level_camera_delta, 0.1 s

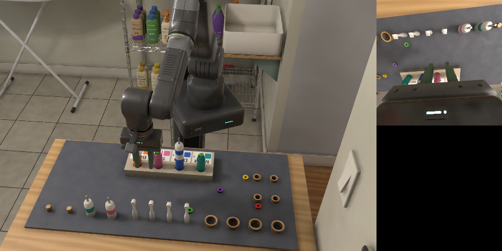R -133 867 835, 0 100 0, -99 0 10, 30. Base. Camera 1026, 0 65 76, 100 0 0

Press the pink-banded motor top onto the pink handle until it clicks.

R454517468500500501500 B500500500
